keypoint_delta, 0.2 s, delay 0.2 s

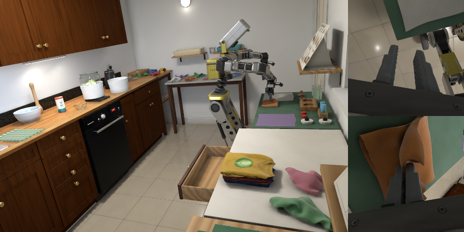R 726 668 2130, -26 73 -64, -26 -69 -68, 3. L 783 549 2453, 0 100 0, -78 0 -63, 24. Base. Camera 1501, -4 31 95, 99 14 0

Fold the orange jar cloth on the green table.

R502507510499491490501497497
